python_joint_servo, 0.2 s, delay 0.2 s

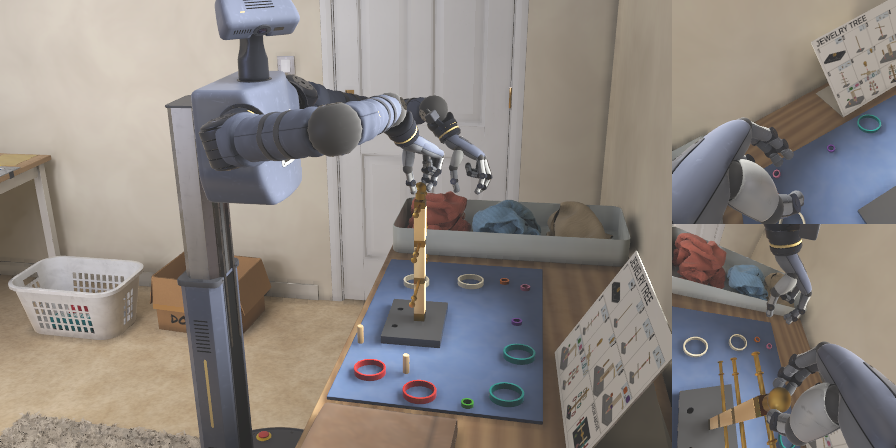R joints 106 35 -99 123 76 -55 44, 435 -4 372, 0 0 -100, 62 78 0, 23, tips 15 27 124, 24 65 125, 6 65 126, -10 41 57, -22 41 52. L joints 56 58 -55 118 59 -66 55, 530 186 311, -3 -30 -96, -100 10 0, 38, tips 15 -21 125, 24 -73 126, 6 -73 125, -10 -40 66, -22 -39 60. Torso joints 819. Base. Camera 654 -1616 892, -24 91 -35, 97 24 -4
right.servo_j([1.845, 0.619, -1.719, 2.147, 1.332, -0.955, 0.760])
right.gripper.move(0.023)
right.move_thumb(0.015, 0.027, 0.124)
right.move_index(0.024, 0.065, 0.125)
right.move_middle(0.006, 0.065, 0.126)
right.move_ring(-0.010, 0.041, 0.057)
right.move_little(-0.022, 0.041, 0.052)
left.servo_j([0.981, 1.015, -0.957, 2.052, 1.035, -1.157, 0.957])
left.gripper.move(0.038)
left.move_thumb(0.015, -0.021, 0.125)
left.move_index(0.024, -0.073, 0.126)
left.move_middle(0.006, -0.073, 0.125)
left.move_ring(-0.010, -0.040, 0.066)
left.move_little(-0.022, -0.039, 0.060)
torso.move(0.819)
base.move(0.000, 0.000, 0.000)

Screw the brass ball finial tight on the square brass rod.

right.servo_j([1.927, 0.392, -1.754, 2.184, 1.169, -1.418, 1.729])
right.gripper.move(0.008)
right.move_thumb(0.016, 0.039, 0.121)
right.move_index(0.023, 0.059, 0.124)
right.move_middle(0.006, 0.059, 0.124)
right.move_ring(-0.011, 0.043, 0.056)
right.move_little(-0.022, 0.042, 0.051)
left.servo_j([0.979, 1.017, -0.957, 2.053, 1.033, -1.153, 0.957])
left.move_thumb(0.015, -0.020, 0.125)
left.move_index(0.024, -0.074, 0.126)
left.move_little(-0.021, -0.039, 0.060)
torso.move(0.820)
